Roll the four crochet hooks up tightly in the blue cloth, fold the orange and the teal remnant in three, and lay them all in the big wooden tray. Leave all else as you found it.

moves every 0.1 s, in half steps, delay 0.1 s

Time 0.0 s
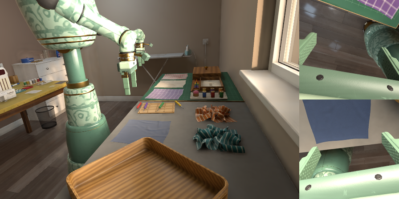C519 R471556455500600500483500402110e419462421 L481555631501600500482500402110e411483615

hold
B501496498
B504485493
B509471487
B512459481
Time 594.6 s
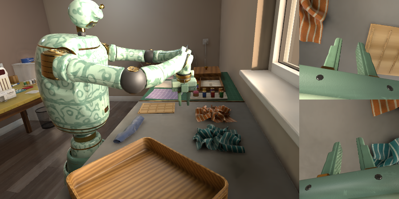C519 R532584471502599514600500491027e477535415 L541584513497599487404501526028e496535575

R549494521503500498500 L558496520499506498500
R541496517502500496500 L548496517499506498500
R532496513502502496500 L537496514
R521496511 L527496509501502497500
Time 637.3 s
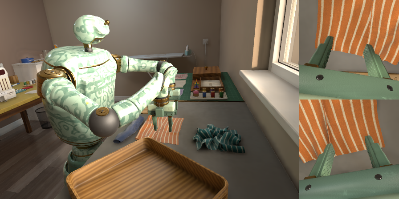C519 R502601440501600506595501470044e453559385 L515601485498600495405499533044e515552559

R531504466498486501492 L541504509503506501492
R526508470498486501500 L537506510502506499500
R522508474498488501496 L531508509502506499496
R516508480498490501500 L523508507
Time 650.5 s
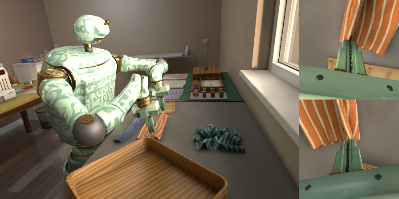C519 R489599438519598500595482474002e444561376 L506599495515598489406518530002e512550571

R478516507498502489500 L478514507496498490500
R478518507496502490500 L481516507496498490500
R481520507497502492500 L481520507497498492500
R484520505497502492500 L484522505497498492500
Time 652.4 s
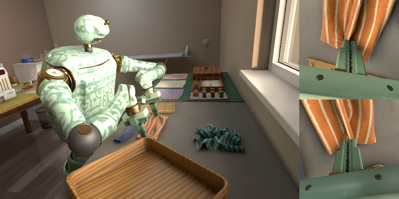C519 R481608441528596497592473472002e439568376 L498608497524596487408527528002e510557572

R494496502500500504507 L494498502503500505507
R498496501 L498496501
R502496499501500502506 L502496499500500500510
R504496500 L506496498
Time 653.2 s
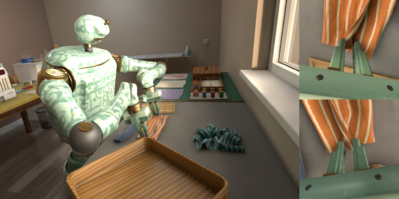C519 R481607441525597498593476472015e440566376 L498607497522597488407524527014e511555572

R500498500
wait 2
R498486501502500503500 L496484500500500504500
R497472502503500508500 L494470499503500508500
R498460501502502511500 L498460497505502511500
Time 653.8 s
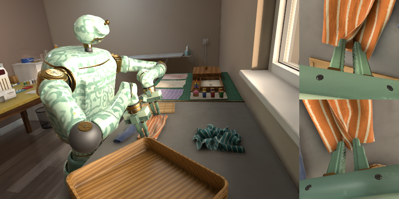C519 R481605441524597499593477472015e440565375 L498605497521597488407523527014e511554572

R505456497503502512504 L503456493504502514504e509472492
R522458491506502513500 L517458482503502512500
R537462484505504511503e511476502 L530462469503502512503
R547470477504504510500e511484507 L540470458504504510500
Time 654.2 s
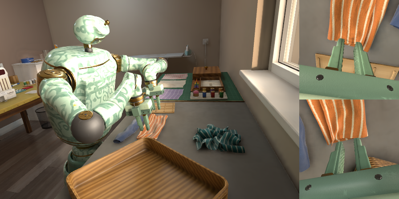C519 R483597440515599501594486471019e444557375 L499597495512599491405514529018e513548569

R551476475503502508500 L543476456503504508503
R550486478502502506500 L543486459502502506500
R547490477500502504505 L541490460500500504500
R545494478 L539494461499500503500
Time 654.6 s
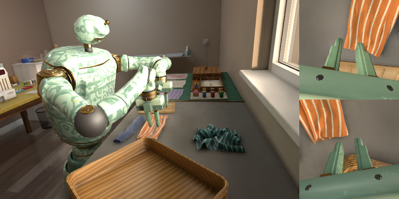C519 R494592435509600503595493468022e447554376 L508592486505600493405507532024e515545561

R545494478501500502503 L541496460501500502505
R546496476 L541498460
R546496476501500502500 L540498458500500500500
R541498479e514508515 L536496463498500501500
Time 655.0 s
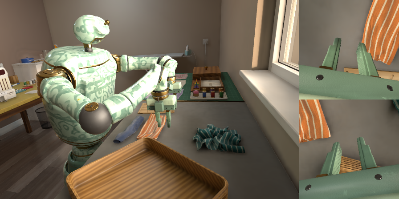C519 R504591430506600504595495468030e450553378 L517591477502600494405504532029e517545552

R535498480 L530498469
R526500486500500500500 L523498476500500500500
R520498490500500500503 L515498483500500500503
R508498495 L509498492
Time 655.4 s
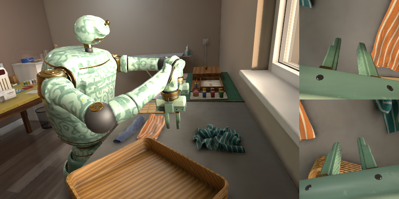C519 R512591426505600504595497468030e452554381 L524591470501600494405503532029e517545545

R502498499
hold
hold
hold
hold
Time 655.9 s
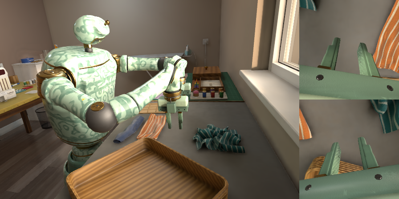C519 R513590425505600504595496468033e453554382 L525590469501600494405503532032e517545544

R510498496 L506500491
R520500490 L514500481500498500500
R529502486500498500500 L525502472500496500500
R536504482 L531504466499496498500
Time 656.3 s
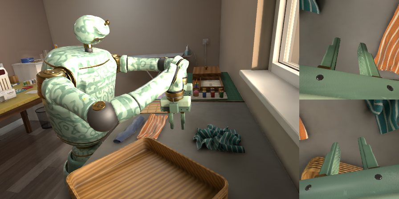C519 R516591423505600504595497468033e454554383 L528591467501600494405503531032e517545542

R539506483500496500500 L534508467499496498500
R537510484 L534510467497496499500
R534512486501498497500 L533512470497494499500
R532514487501498497500 L532514473
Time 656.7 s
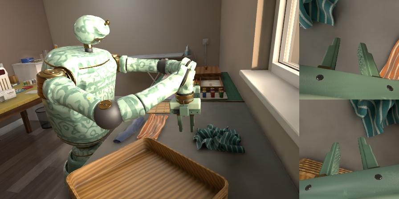C519 R524593420504600505595497470033e457554387 L535593459501600493404503528032e515546533

R529514486 L532516475499496498500
R526518488500498500500 L530518476500494500500
R521520492500496500500 L526520481500494500500
R516522495 L521522484
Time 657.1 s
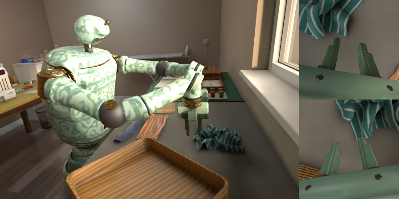C519 R531597417504600506596497472033e460556391 L542597454501600493403502524032e513548525

R510518496 L517518489499496498500
R506514498 L511512495
L505506497
R500500500 L502502499500500500500
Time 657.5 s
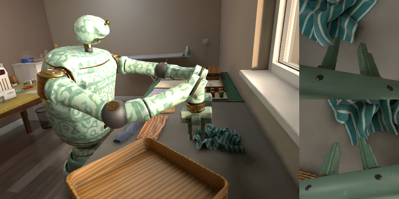C519 R533600416504600506596497473033e461558394 L545600452501600493402503522032e511549520

hold
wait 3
R498498501 L498498501
hold
hold
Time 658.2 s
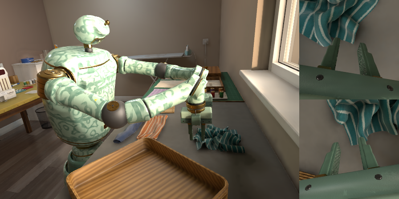C519 R533600416505600506596497473033e461558394 L545601452501600493402503522032e511549520

R498502501500498500500 L500502500
R498506501498498501500 L502506499500498500500
R498512501498496501500 L502510499
R499516498498496501500 L502514499503498501500
R499518498497496502500 L501518497
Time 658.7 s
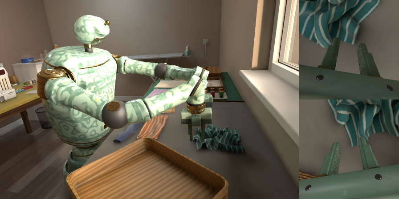C519 R533602416504600505597497474033e461558395 L546602452501600493402503521032e511550519

R497518499497496502500 L501518497503498501500
R498518501498496501500 L500516500
R500516500 L500516500
R498514501500498500500 L500514500
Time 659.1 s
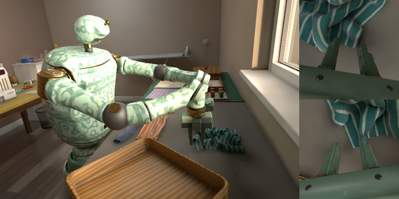C519 R533606416502600503597498477033e461560396 L546606451501600495402501520032e510551516

R498514501 L500512500
R498510501 L500510500502500499500
R500506500 L500506500
hold
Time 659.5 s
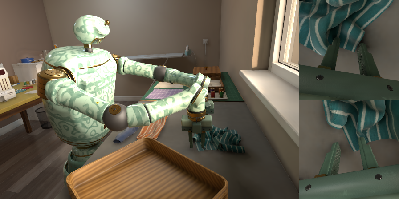C519 R533609416502600503598498478033e461562397 L547609451501600496402502520032e509553516

L498500501
hold
hold
R499500498499498498496
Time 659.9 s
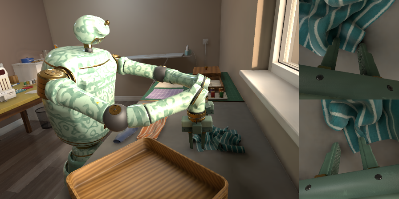C519 R533610416502600503598498478033e461562397 L547610451501600496402502520032e509553515

R500500500498498497492 L500500500
R502500499498498494500
R503500498497496492490 L498500501
R503500498497496492500 L498500501
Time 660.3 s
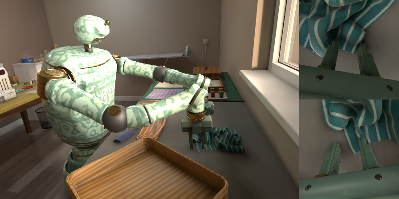C519 R533610416505600503598496480033e460562396 L547610451501600496402502520032e509553515

R502502499497498492500 L498502501
R502502499498498494500
hold
L500498500500500500497
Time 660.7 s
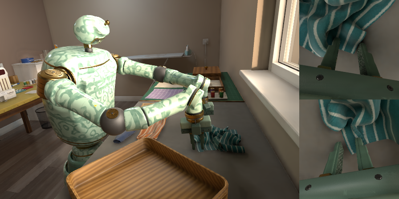C519 R534610415510599501598490482023e459564394 L547610451501600496402502520032e509553515

L500498500500500500508
hold
hold
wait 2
R500500500 L498502501
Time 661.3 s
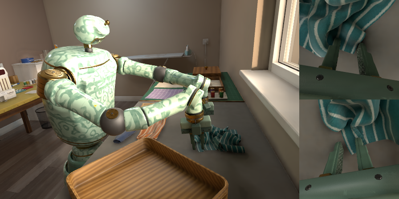C519 R534610415510599501598490482023e459564394 L547610451501600496402502520030e509553515

R500504500 L498506501
L500508500
L500510500
R500506500 L498508501
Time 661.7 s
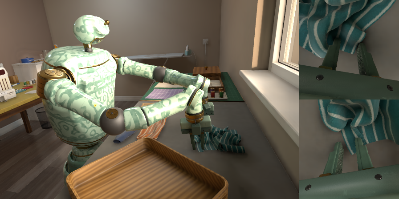C519 R534610415511599501598490482023e459564395 L547611451501600496402502520030e508553515

L498506501
L500506500498500501496
L500504500
R500504500 L500504500501500502495
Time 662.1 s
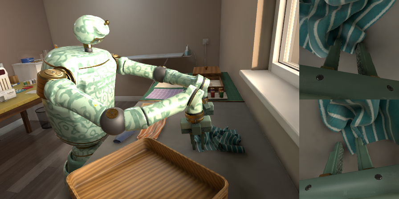C519 R534610415510599501598490482023e459564395 L547611451502600495402503520027e509554515

L502506499
R500504500499500498496 L502504499501500502497
R502504499
R504502500500500500496 L502504499498500501496
